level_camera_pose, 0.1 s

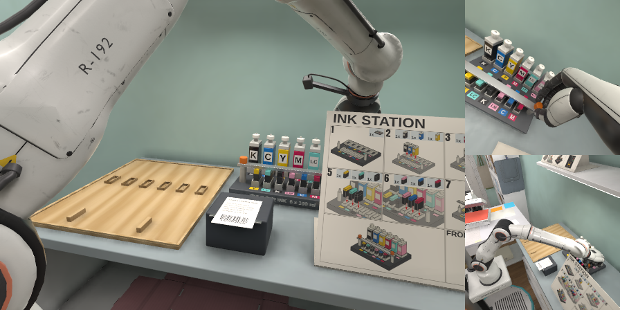R 274 233 740, -2 100 1, 28 0 96, 11, tips 22 49 176, 34 84 178, 9 79 178, -15 61 79, -31 59 72. Base. Camera 347, 1 28 96, 100 -2 0
R569558435498600501528500596011t500500500i500500500m500500500r500500500l500500500 B500500500

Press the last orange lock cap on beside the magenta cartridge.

R569559435498600501528499596000t502511497i498494498m500497498r500501500l501500500
